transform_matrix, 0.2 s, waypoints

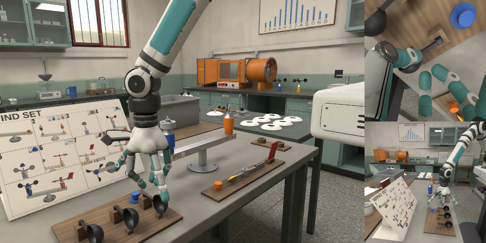R 496 338 95, 0 0 -100, 7 -100 0, 20, tips 0 -20 145, 112 -36 130, 10 13 145, -10 13 146, -113 -37 129. Base. Camera -9 616 380, 77 -60 -22, -62 -79 -3
matrix: 0.998 0.068 -0.002 0.496 0.068 -0.998 0.003 0.338 -0.002 -0.003 -1.000 0.095; gripper: 0.020; thumb: 0.000 -0.020 0.145; index: 0.112 -0.036 0.130; middle: 0.010 0.013 0.145; ring: -0.010 0.013 0.146; little: -0.113 -0.037 0.129
base: 0.000 0.000 0.000

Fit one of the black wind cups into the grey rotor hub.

matrix: 0.997 0.075 0.007 0.497 0.075 -0.997 0.001 0.338 0.007 0.000 -1.000 0.087; gripper: 0.018; thumb: 0.000 -0.016 0.145; index: 0.112 -0.037 0.129; middle: 0.009 0.012 0.145; ring: -0.009 0.012 0.145
